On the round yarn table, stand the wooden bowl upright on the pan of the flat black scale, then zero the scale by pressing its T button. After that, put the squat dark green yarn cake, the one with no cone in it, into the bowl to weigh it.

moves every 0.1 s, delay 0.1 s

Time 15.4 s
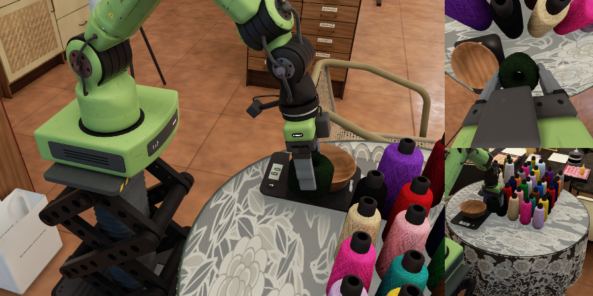C536 R544621401525597492469500405075e484522426

R522498549500500500497
R520499546
R518501542
R511506527501500500497
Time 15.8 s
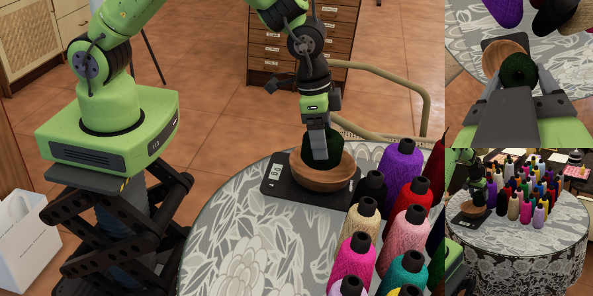C536 R554620422525597492469499405073e490523436

R505510512
R500507502
R499501500500500499497
hold
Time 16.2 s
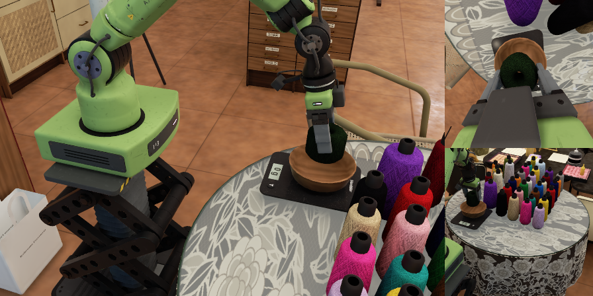C536 R558624430524597492469500405071e493526439

hold
R499509499500500500497
R499519499
R498526499
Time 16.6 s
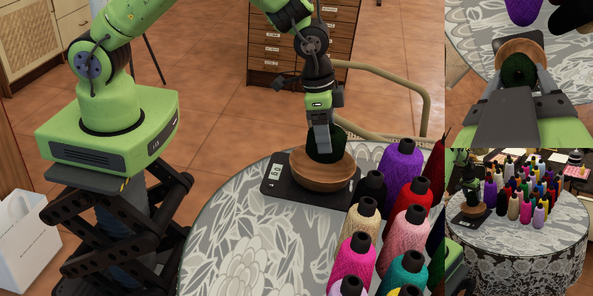C536 R558625430525597492469500405069e494526439

R498526499
R499521499500500500497
R499515500
R499511500
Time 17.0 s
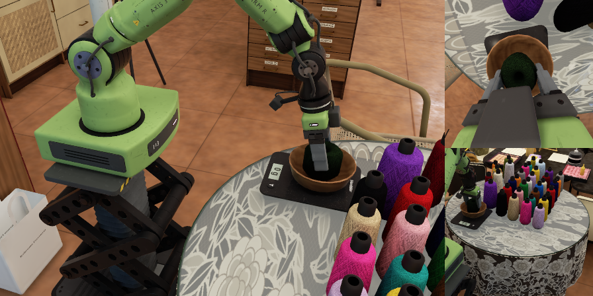C536 R558637429524597492469500405068e499532438

R499508500500500500524
R499504499
hold
hold
